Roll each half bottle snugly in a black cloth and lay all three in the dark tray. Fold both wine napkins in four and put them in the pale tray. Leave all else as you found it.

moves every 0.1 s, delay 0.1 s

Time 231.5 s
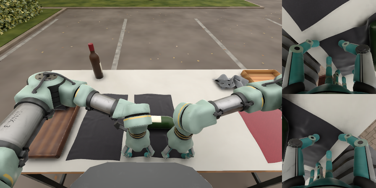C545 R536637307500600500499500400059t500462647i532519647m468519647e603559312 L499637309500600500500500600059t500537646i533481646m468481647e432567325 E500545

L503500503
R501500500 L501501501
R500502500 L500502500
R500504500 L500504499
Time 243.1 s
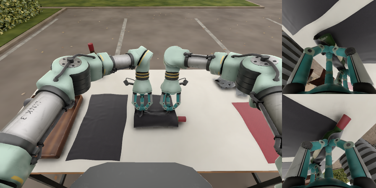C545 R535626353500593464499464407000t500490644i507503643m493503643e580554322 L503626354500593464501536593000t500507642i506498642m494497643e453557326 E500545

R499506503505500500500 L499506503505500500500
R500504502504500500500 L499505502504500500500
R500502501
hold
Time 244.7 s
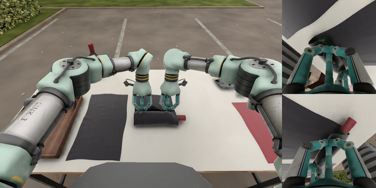C545 R535628356500595469499469405000t500490644i507503643m493503643e581556322 L503629356500595469501531595000t500507642i506498642m494497643e452558326 E500545

R499500505 L499500504
R499501505 L499501505
R499501505 L499502505
R499502504501500500500 L499501505
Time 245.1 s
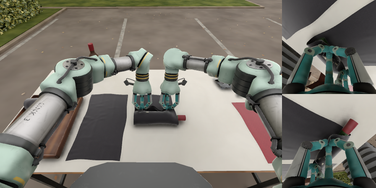C545 R535629358500595469499469405000t500490644i507503643m493503643e579557323 L503629358499595469501531595000t500507642i506498642m494497643e455558326 E500545

R499502504 L499502504
R500502504 L499502504
R500502504 L499503503
R500502504 L499502502
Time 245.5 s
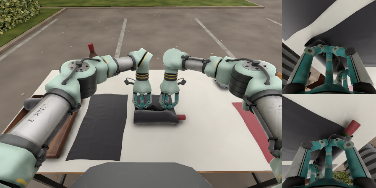C545 R535630360500595469499469405000t500490644i507503643m493503643e577558323 L503630360500595469501531595000t500507642i506498642m494497643e458559326 E500545

R499501502 L499502501
R499500501 L499500500501499500500
R499499499
hold
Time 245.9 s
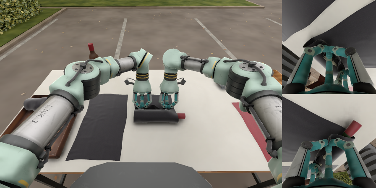C545 R535631361500595470499470405000t500490644i507503643m493503643e576559323 L503631361500595469500531595000t500507642i506498642m494497643e459560325 E500545

hold
hold
R499499499 L498499498
R499499500t500511494i485493491m514493491 L498499499t500498499i494502497m506503496
R499499500t500499499i499501499m501501499 Lt500506502i503497501m497497501
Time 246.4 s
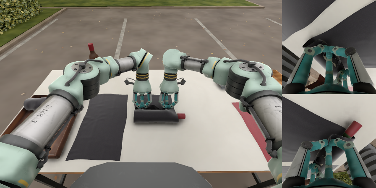C545 R535631361500595470499470405000t500490644i507503643m493503643e576559323 L503631362500595470500530595000t500507642i506498642m494497643e459560326 E500545

R500498500t500491502i509506503m491507503 L499499499499501499500t500512504i510493504m490493504
R500498500t500490503i511508504m489508504 L499499499i511493504m489493504
R500499501t500491503i511507504m489507504 L499499500
R499499501499499500500t500497501i505503502m495503502 Lt500503501m496498501
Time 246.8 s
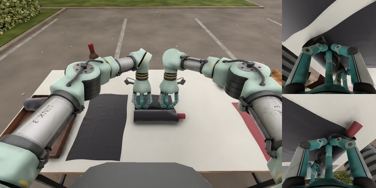C545 R535631362500595470499470405019t500481646i515508646m485508646e575559323 L503631362500595469501531595018t500518646i515492646m485491646e460560325 E500545

L498499499
hold
Ri499500500
hold
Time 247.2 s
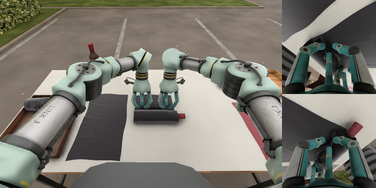C545 R535632362500595469500469405024t500480646i517510647m482510647e574559324 L503632363500595469501531595023t500520647i517490647m483490647e461561325 E500545

R500498499
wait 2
R499498501 L499498500
R499498504501501500500 L499497504
R499497508502501500500 L499497508501499501500
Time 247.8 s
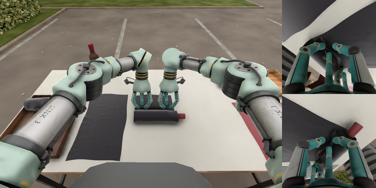C545 R535631363500595469500469405024t500480646i517510647m482510647e573559324 L503631364500595469501531595023t500520647i517490647m483490647e463561325 E500545

R500496511 L499495510502499501500
R500494513503500500500 L499493511504500501500
R500492514504500500500t500497500i503501500m498501500 L499491511505500500500t500503500i503498500m497498500
R499489512506500500500 L498489509505500500500
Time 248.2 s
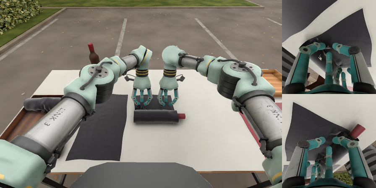C545 R535630368500596472499472404025t500479646i517510647m482510647e570559324 L503630369500596472500528596024t500520647i518490647m483490647e471561323 E500545

R499488509506500500500t500498500 L498488507505500500500i502499500
R500487506507500500500e502491501 L497488504507500500500
R500486504507500500500e506489499 L498487501508500500500
R500485503508500500500e509489499 L497485499509500500500
